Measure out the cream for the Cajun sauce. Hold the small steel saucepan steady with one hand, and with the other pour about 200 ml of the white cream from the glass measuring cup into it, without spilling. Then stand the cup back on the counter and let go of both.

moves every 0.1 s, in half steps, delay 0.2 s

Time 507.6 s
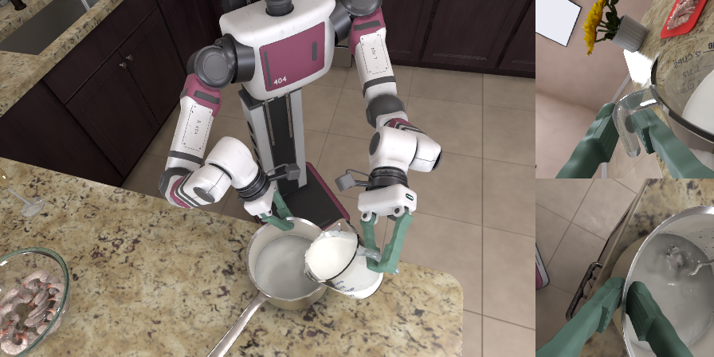C554 R490666336543588481486485402002e425657364 L527631296477519405435570530005e552650400

L501496504501500504500
L503496505503500507500
L506498503504500511500
L510500502507500518500
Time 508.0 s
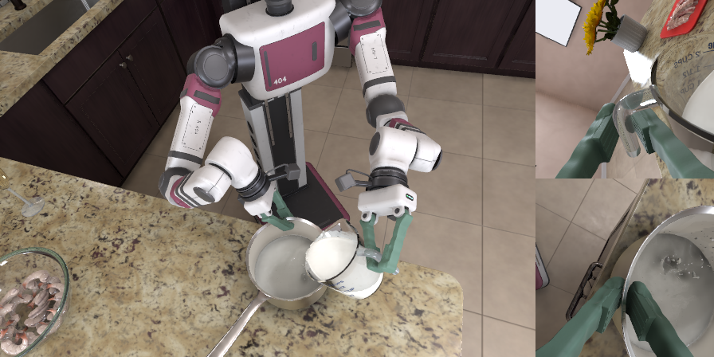C554 R490666336543588481486485402002e425657364 L527631296477519405435570530005e552650400

L512502500510500522500
L515502499512500525500
L515504499513500529500
L515502499514500531500
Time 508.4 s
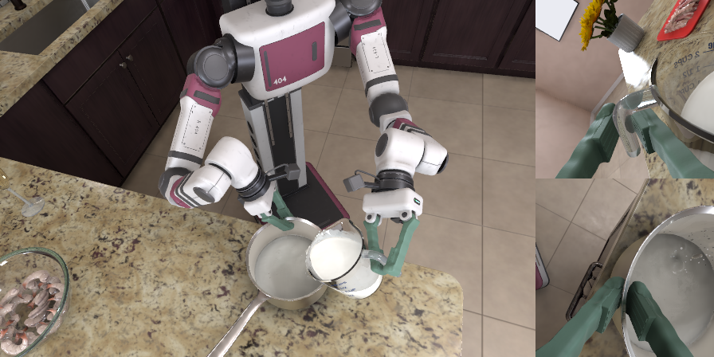C554 R490666336543588481486485402002e425657364 L529633295474521406428561533005e554648400

L512498500514498531500
L508494502514498531500
L504498503516500532500
L499502506516500534500
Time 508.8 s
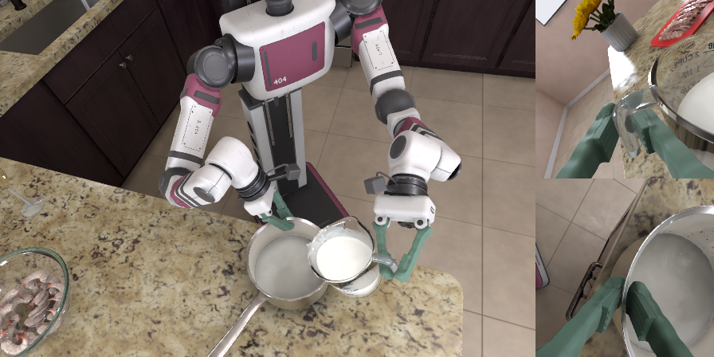C554 R490666336543588481486485402002e425657364 L532634293469525408417540538005e557645399

L497512507512500531500
L494518509511500527500
L492518509510500522500
L492514509508500520500
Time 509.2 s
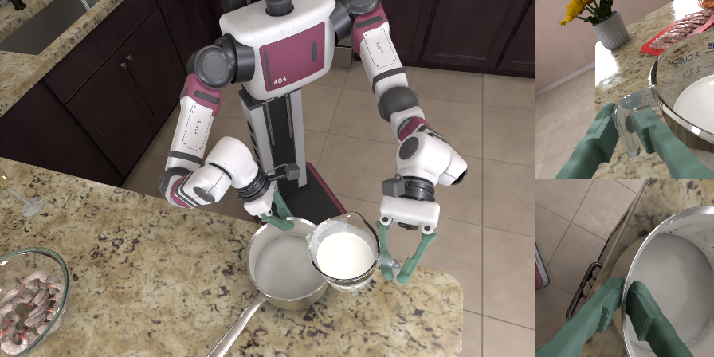C554 R490666336543588481486485402002e425657364 L532636293464527411410516541005e558643398

L495508507507500516500
L497502507506500509500
L499498506
L501494506501500504500
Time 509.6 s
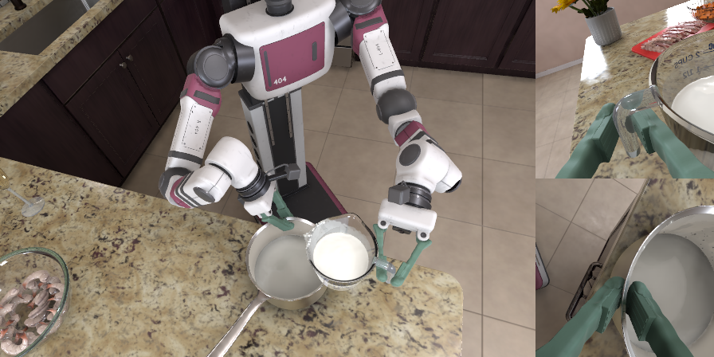C554 R490666336543588481486485402002e425657364 L530641294460527412409502542005e557645399

hold
hold
L503486505498500498500
L506478503494500491500
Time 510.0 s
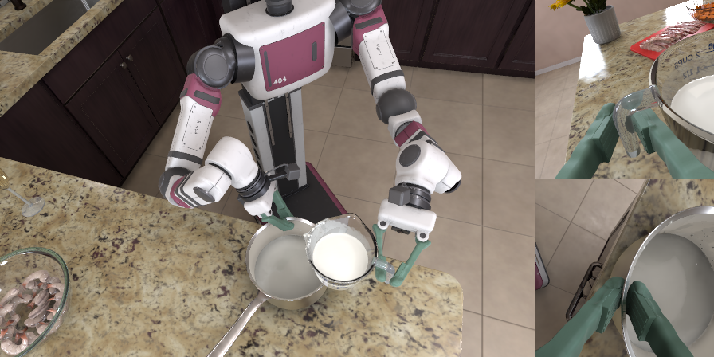C554 R490666336543588481487485402002e425657364 L530641294460528413409501542005e557645399

L506470501492500486500
L506468501489500482500
L506468503488500477500
L504474503487500473500
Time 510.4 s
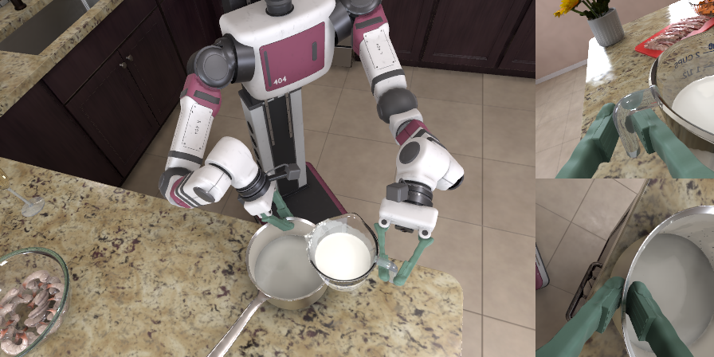C554 R490666336543588481486485402002e425657364 L531638293463527411410511542005e558644399

L499484506485500473500
L492494509485500473500
L488494512485500473500
L485486513487500473500
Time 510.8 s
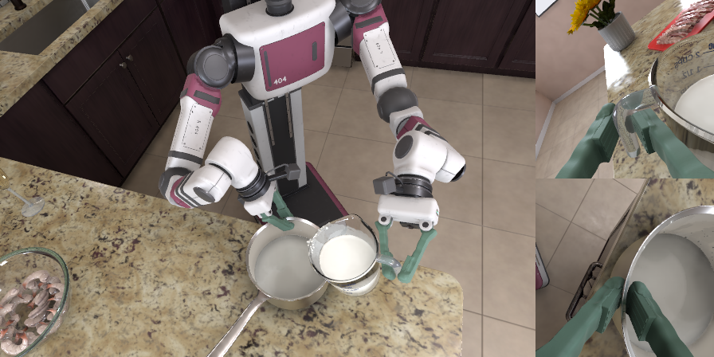C554 R490666336543588481486485402002e425657364 L532634293469525408415536539005e557644399

L486484511490500478500
L488486510491500484500
L490490510494502489500
L492488509496502491500
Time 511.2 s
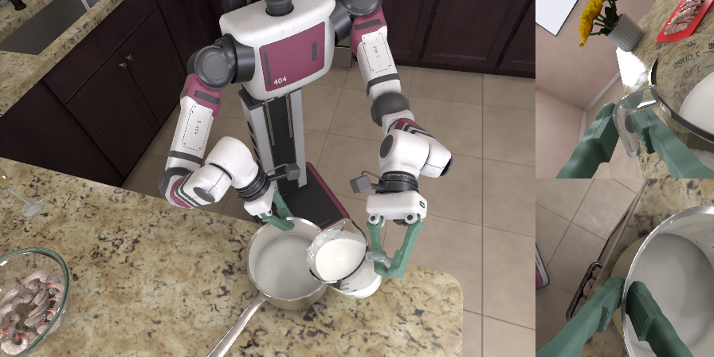C554 R490666336543588481486485402002e425657364 L529633294474521406426558533005e554648400

L494488509495500493500
L492488509495500493500
L492488509496500491500
L492488509496500491500
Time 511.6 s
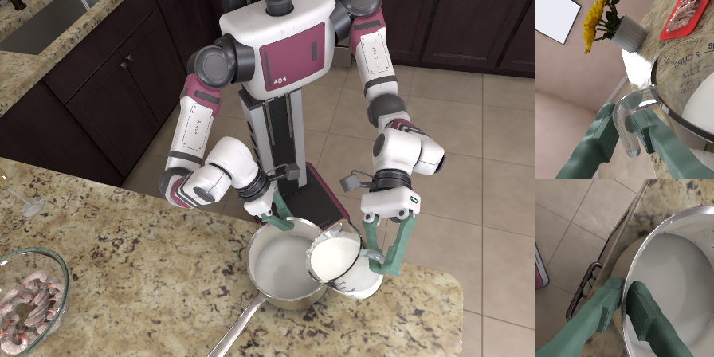C554 R490666336543588481487485402002e425657364 L528632295476519405432567530005e553650400

L492490509497500495500
L495492507496500497500
hold
L499492506
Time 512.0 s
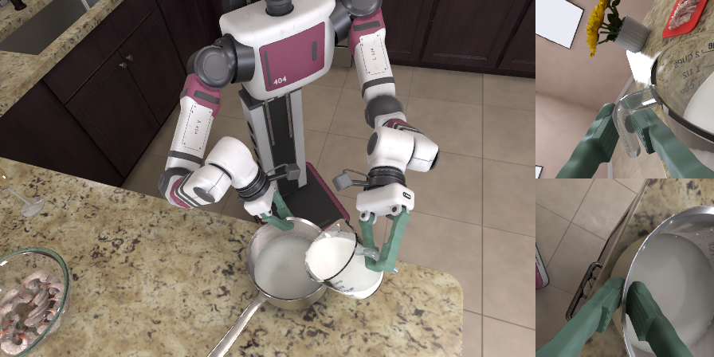C554 R490666336543588481486485402002e425657364 L526631296477517404438573528005e551651400

hold
hold
hold
hold
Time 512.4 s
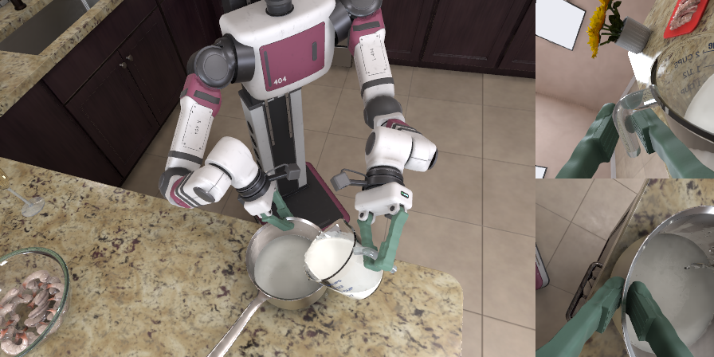C554 R490666336543588481487485402002e425657364 L525630296477516404438574527005e551651401

L503496505501500504500
L506498503503500507500
L508500502506500511500
L510502500509500518500
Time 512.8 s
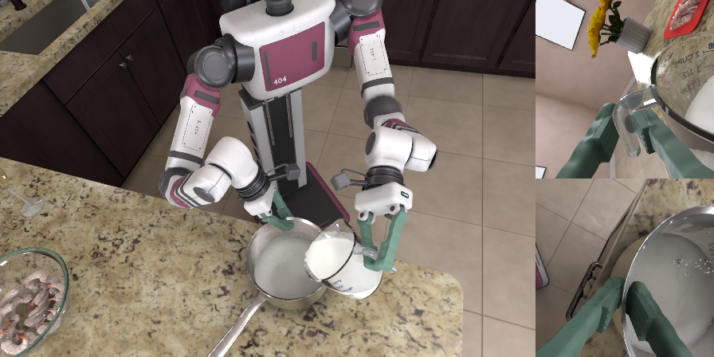C554 R490666336543588481487485402002e425657364 L526631296477516404438573527005e551651401

L513504498510500522500
L515504499511500527500
L516504499515500529500
L516504499514500531500
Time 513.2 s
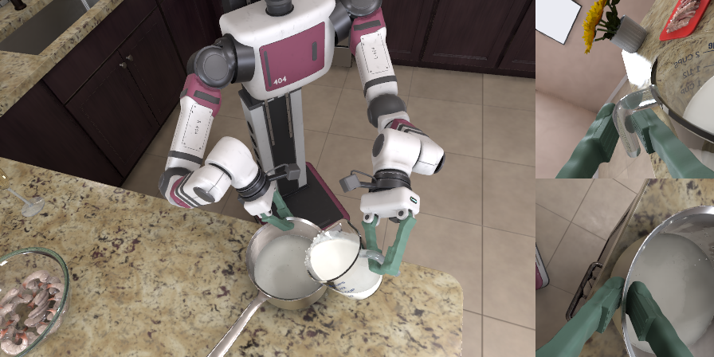C554 R490666336543588481487485402002e425657364 L528632295475519405430564531005e553649400

L515502499516500534500
L512496500516498536500
L506496503516498536500
L501500504516500534500
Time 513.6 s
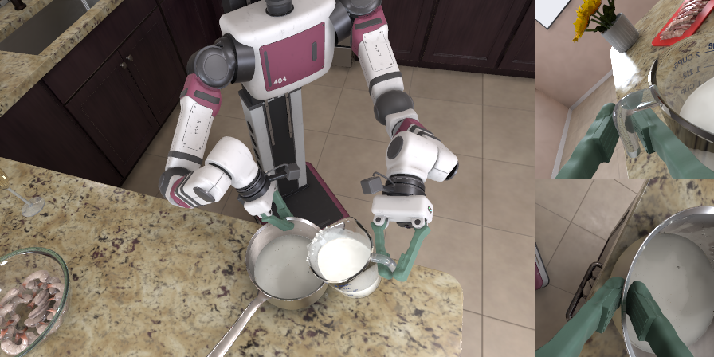C554 R490666336543588481486485402002e425657364 L531634293470523408418543538005e556646399

L497510507514500531500
L494518509513500529500
L492520509512500525500
L493514507508500520500
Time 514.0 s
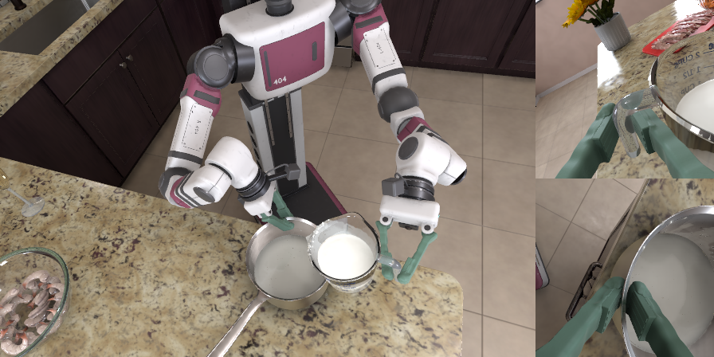C554 R490666336543588481486485402002e425657364 L532636293464526410410517541005e558644398

L495510507507500516500
L497504507
L499498506503500507500
hold
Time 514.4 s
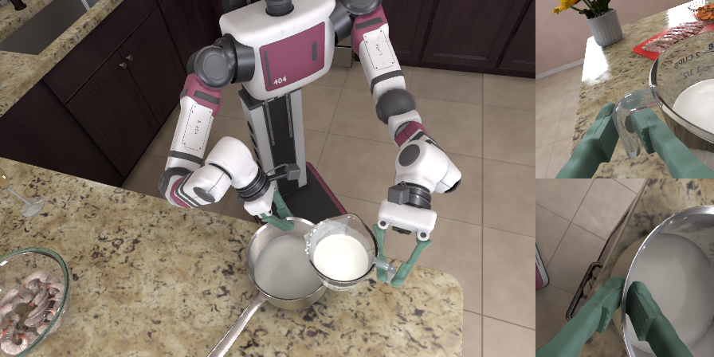C554 R490666336543588481487485402002e425657364 L530641294461527412409502541005e557645399

hold
R495494505498502500500
R491494504498508500500
R483496505498514500500 L498492508
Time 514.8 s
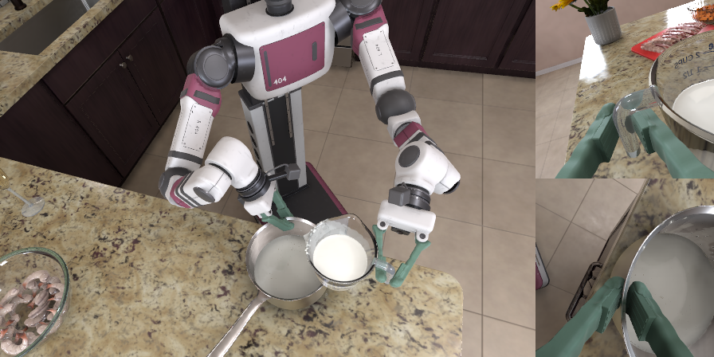C554 R490666336543588481487485402002e425657364 L530641294460527412409501541005e557646399

R475496503498520502500 L498494508501498504500
R469496504500528500500 L498498508
R463496501500532500500 L498502508500498502500
R458496498500536502500 L498506508500496502500
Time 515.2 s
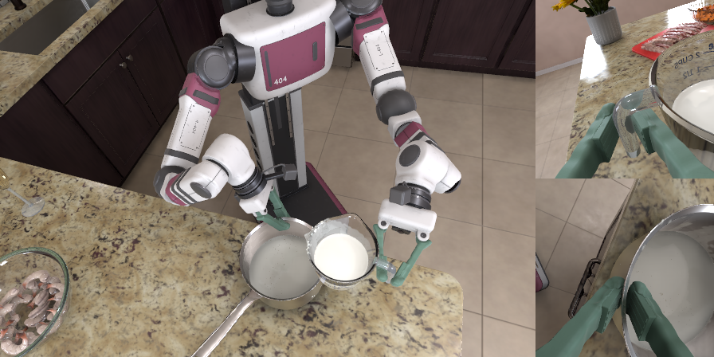C554 R488666336542588477480485403002e421656365 L531641294461527412409501541005e557646399

R454496497498540502500 L498512508501496504500
R452496495498540502500 L498520508
R452496493500540502500 L498524510501498504500
R452496493500540500500 L498530510501496504500
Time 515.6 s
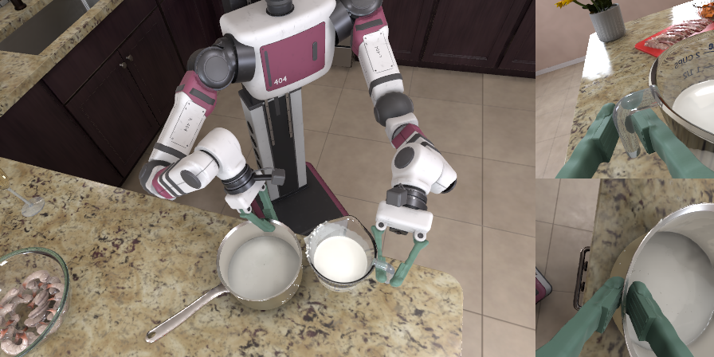C554 R479666336534588467453485413002e413652367 L531644295463527411408501538005e556649401

R451496491498538500500 L498532508501496504500
R449496488498538502500 L498536508501496504500
R447496488500540502500 L498536508
R446496485500540502500 L498534508502498502500
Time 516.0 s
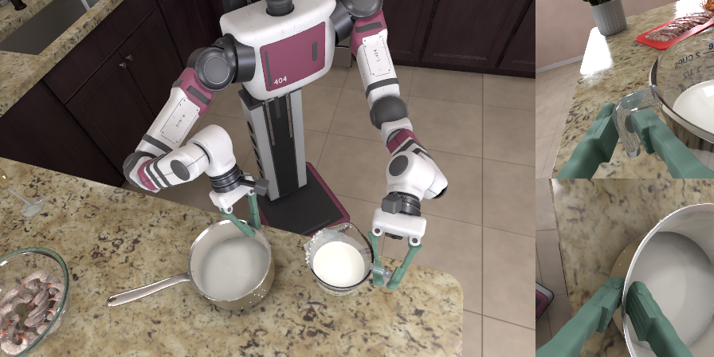C554 R469666333523588458430485430002e405646370 L531652295465526410407501536005e555654403

R444498485500538502500 L501532506502496502500
R442496485500538502500 L499526506
R442496483500540502500 L498524508
R440496482500540502500 L499518506
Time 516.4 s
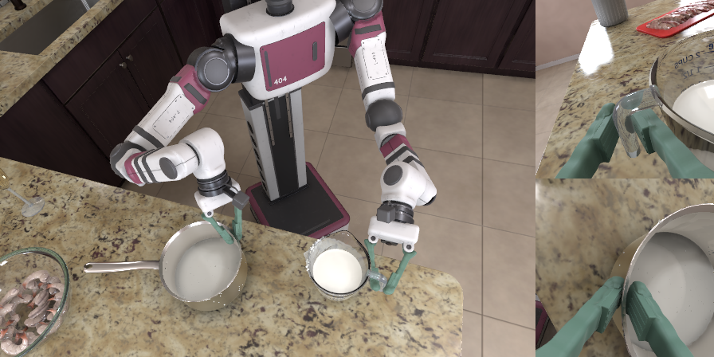C554 R457666329510588454413485453002e400640373 L531661296468526409406502534005e553658405

R436496482500540502500 L499514504501498504500
R434496481500538502500 L497510504
R434498481500538502500 L497506506
R432498481500538502500 L499502506
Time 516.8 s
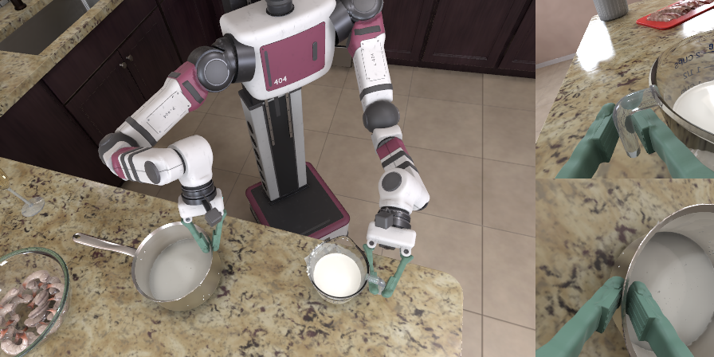C554 R445666324496588453403485481002e396635375 L531667296469527409406501533005e552660406

R432496481500538502500 L499500504
R436496482500534502500 L499498504
R444496485498530502500
R455496489498524502500 L499494504
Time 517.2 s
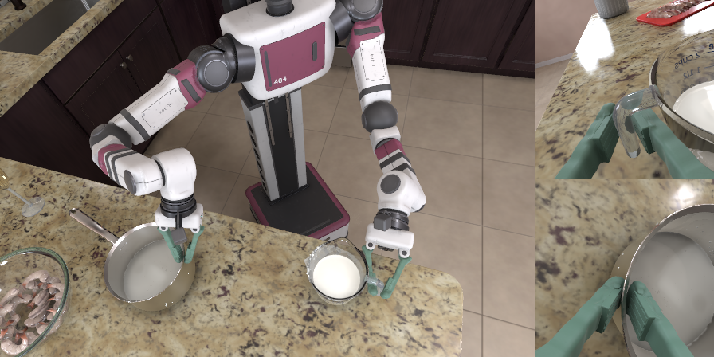C554 R430666319483589457402485509002e393630378 L531669296469527409406501533005e551661406

R465496493500518502500
R474494497500512502500
R482496499500508502500 L499494504
hold
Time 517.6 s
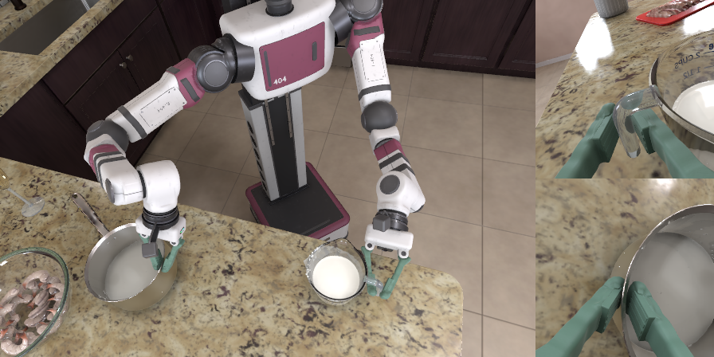C554 R420666316474588461405485528002e392629378 L531669296469527409405501533005e551661406

hold
R501494506498500500500
hold
hold
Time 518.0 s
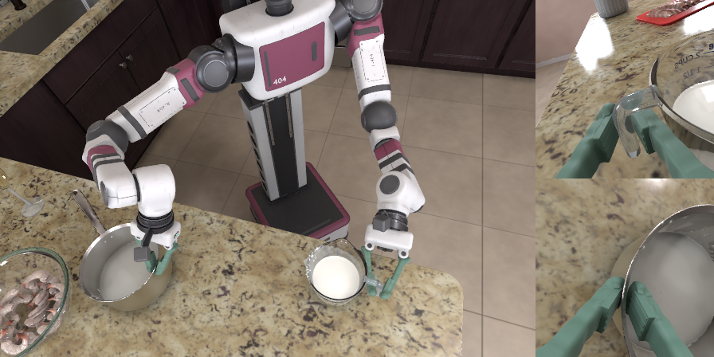C554 R417666315472588462406484531002e392629378 L531669296469527409405502533005e551661406

hold
hold
hold
R504494503
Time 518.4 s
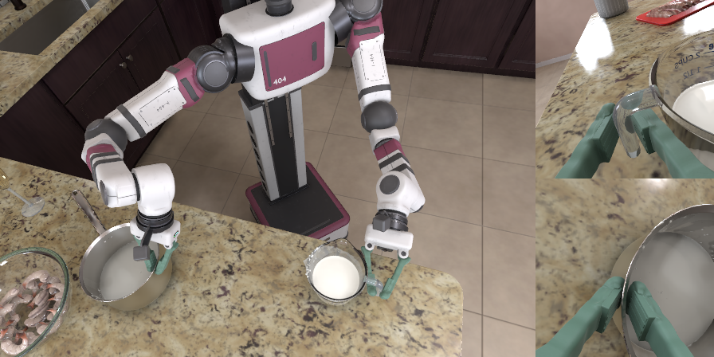C554 R417666315473588462406485531002e391628379 L531669296469527409405502533005e551661406

hold
R501494504
hold
R501496504500500502500
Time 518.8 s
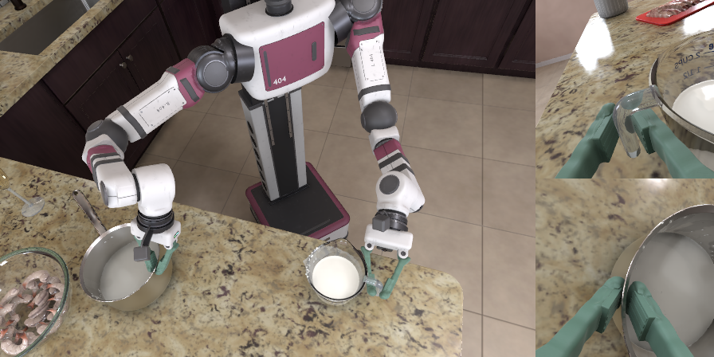C554 R418666315473588462406485532002e392628378 L530669296469527409405502533005e551661406

L501496504
L501498504
R501494506500500500529 L501502504500500500513
hold
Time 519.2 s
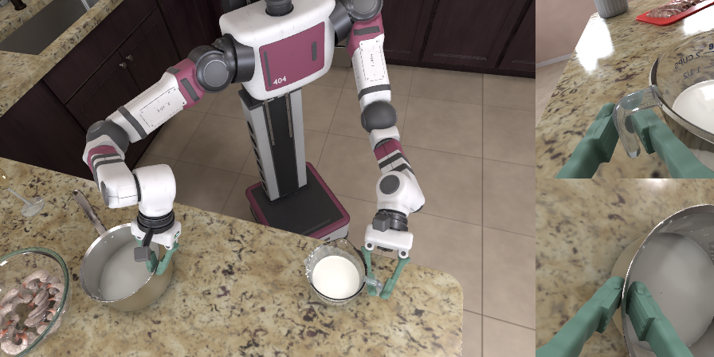C554 R418666315473588462406485531002e392629378 L531669296469527409405501533005e551661406

hold
hold
hold
R500500500
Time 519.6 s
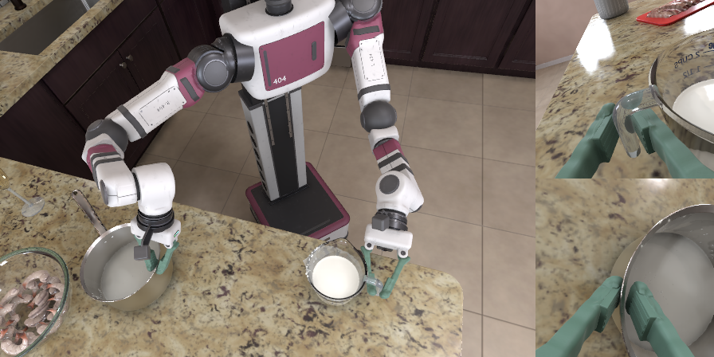C554 R418666315473588462406485531009e392628378 L531669297469526409405502533007e551661407

hold
hold
hold
L502504500
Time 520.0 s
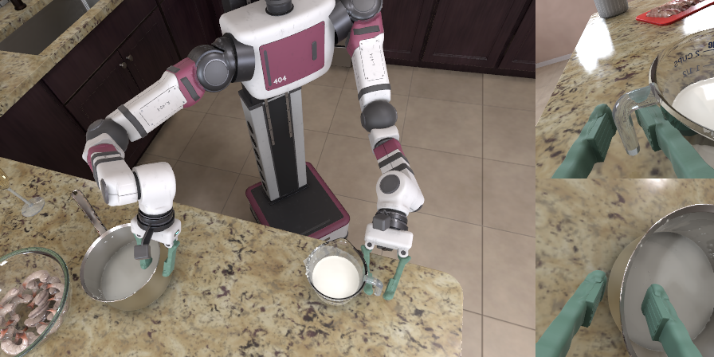C554 R418666315473588462406485531035e392628378 L531669297469526409405501533019e551661407

R500496502 L504506503
R502488502 L504502509
R503476505 L506500520
R506462511 L512500533
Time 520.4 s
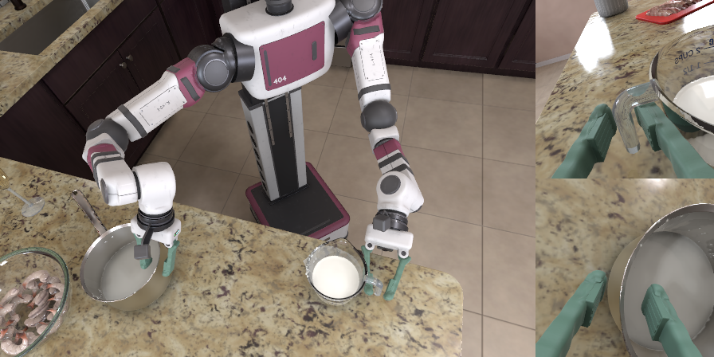C554 R418665315473588462406485531035e392628378 L531670297469527409406501533019e551661407

R509448518 L516498546
R510438524 L518494554
R512438531 L518480554500502500526
R511440537 L516460552
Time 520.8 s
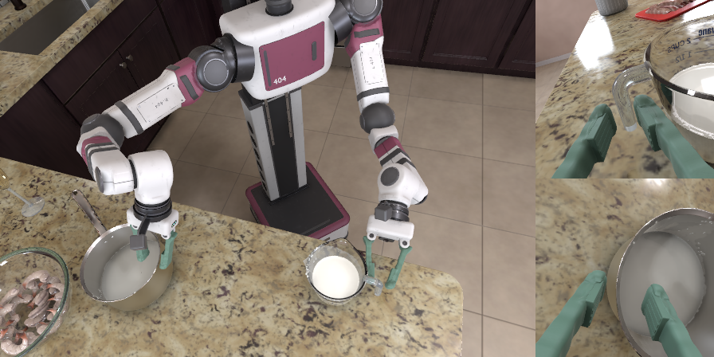C554 R419658318473588462406485531035e392623378 L533670304469527409405502532019e552668413

R511448539 L512448541500500502500
R511458537 L507446526
R508470530500500500500 L504452513
R504482519 L503468505
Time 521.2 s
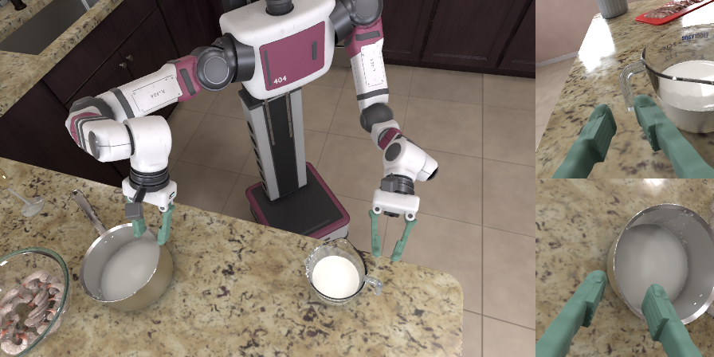C554 R422644325473588462406485531035e391612380 L537663315469526409405501532019e554674419

R502492511 L500482502
hold
hold
R500500500
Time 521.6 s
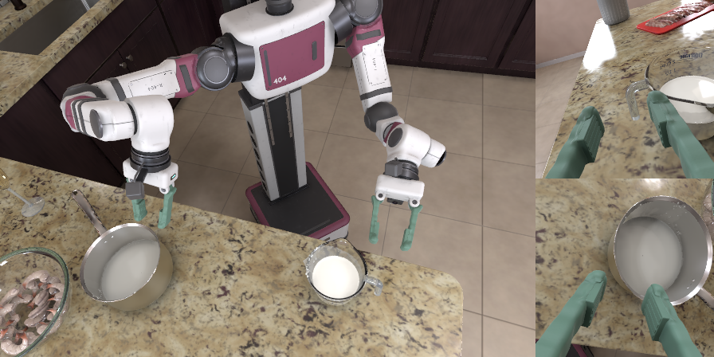C554 R423640330473588461406485531035e390607383 L538655317469526409405501533045e556673418

hold
hold
hold
R500502498 L500502498
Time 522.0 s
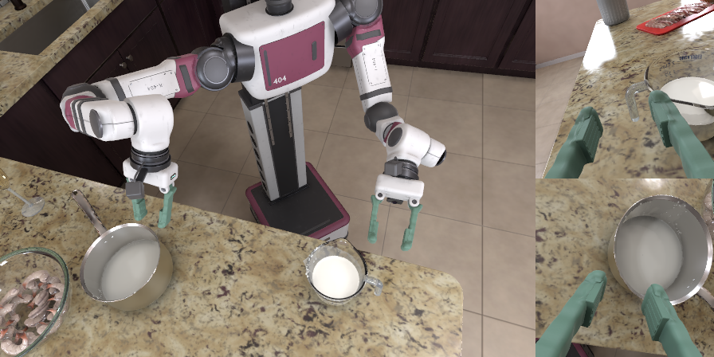C554 R423640330473588462406485531035e390607383 L538655317469526409405501533045e556673418

R499502496 L501502496
hold
hold
hold
